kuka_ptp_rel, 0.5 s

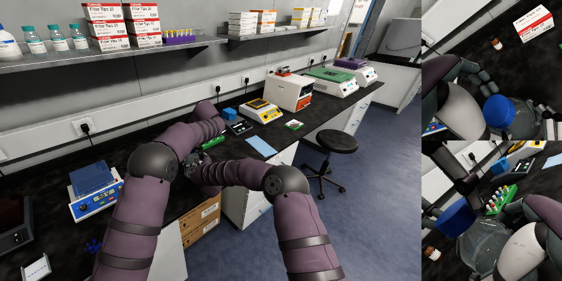R joints -19 65 15 79 28 -39 27, 775 191 91, 51 79 -34, 84 -54 0, 68, tips 15 -1 140, 21 81 141, 4 83 141, -12 85 136, -28 80 121. L joints -23 51 -13 66 -50 65 93, 770 187 174, 0 0 -100, -53 -85 0, 60, tips 15 -4 140, 24 -79 140, 6 -79 140, -9 -32 70, -22 -32 63. Torso joints 461. Camera 62 10 722, 81 9 -58, 11 -99 0

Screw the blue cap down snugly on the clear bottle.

R: PTP_REL {A1 -0.01, A2 -0.05, A3 0.01, A4 0.08, A5 -0.01, A6 -0.05, A7 0.02}
R: GRIP(53.6)
L: PTP_REL {A1 1.00, A2 7.22, A3 0.14, A4 -13.41, A5 3.13, A6 12.23, A7 5.63}
L: GRIP(59.6)
